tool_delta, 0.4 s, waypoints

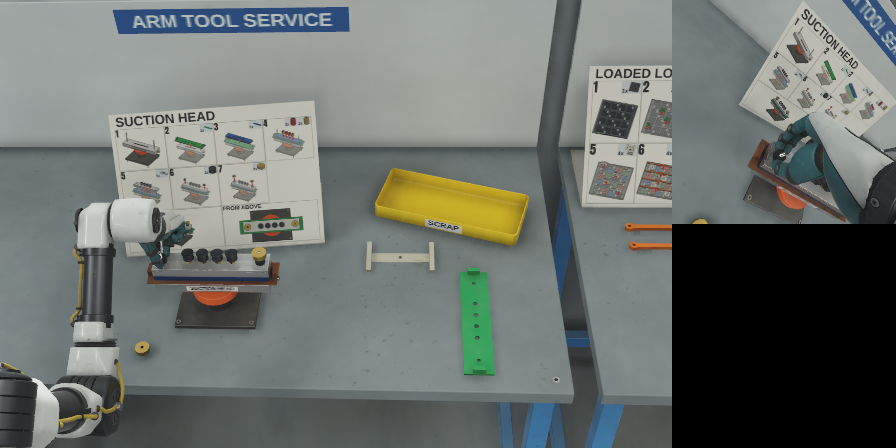R -396 1238 1182, 0 100 -1, 5 1 100, 14, tips 15 32 125, 24 61 126, 6 61 126, -10 40 66, -21 39 60. Base. Camera 1379, -3 70 71, 100 5 0

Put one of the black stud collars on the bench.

R500500500500500500486t501513495i499494497m499495497r500500497l501500497 B500500500
